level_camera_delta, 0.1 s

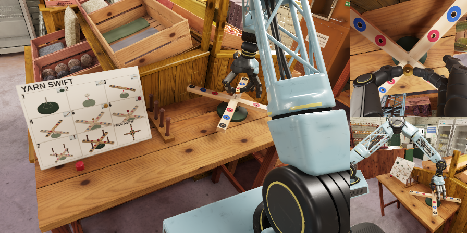R 322 583 948, -3 100 -1, 98 3 22, 20, tips 0 -25 158, 30 94 176, 0 19 160, -30 95 176. Base. Camera 705, 4 62 79, 100 -6 0

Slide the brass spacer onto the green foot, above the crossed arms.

R499506501500500501486t500505498i500500500m500492497r500500500 B500500500
